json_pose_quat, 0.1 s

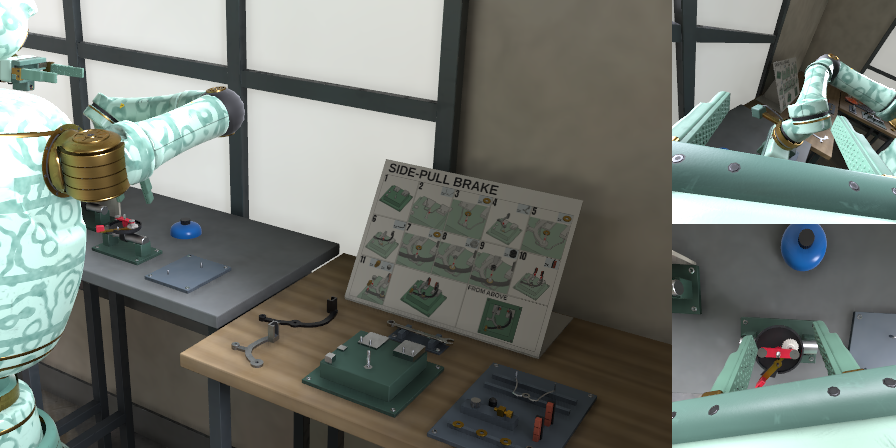R 467 -27 966, 30 -5 -95, 10 -99 8, 62. L 452 118 1223, 20 -98 -7, -97 -20 12, 110. Base. Camera -1049 -1130 1647, 86 35 -37, 39 -92 2
{"right": {"position": [0.467, -0.027, 0.966], "rotation": [0.032, 0.987, 0.055, 0.149], "gripper": 0.062}, "left": {"position": [0.452, 0.118, 1.223], "rotation": [0.463, 0.592, -0.429, 0.501], "gripper": 0.110}, "base": [0.000, 0.000, 0.000]}

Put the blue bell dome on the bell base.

{"right": {"position": [0.483, -0.033, 0.966], "rotation": [0.036, 0.982, 0.131, 0.130]}}
